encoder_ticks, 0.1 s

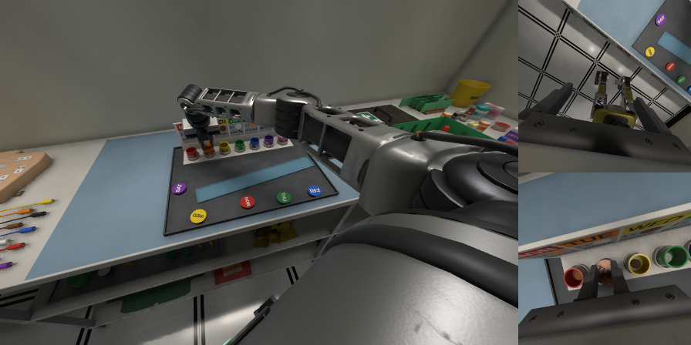R joints 78 21 -81 52 -118 74 -125, 654 -210 71, 34 -13 -93, -37 -93 0, 22. L joints 145 43 -104 113 -44 98 -112, 301 155 374, 0 0 -100, 0 -100 0, 110. Torso joints 407. Base. Head -37 46. Camera 100 -47 462, 56 -42 -71, -60 -80 0
2936,2288,1123,2637,701,2888,622,22,3695,2539,868,3334,1542,3164,777,110,407,0,0,2048,1631,2570

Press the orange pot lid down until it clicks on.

2938,2288,1122,2634,712,2896,617,22,3695,2537,869,3327,1543,3167,775,110,406,0,0,2048,1632,2569
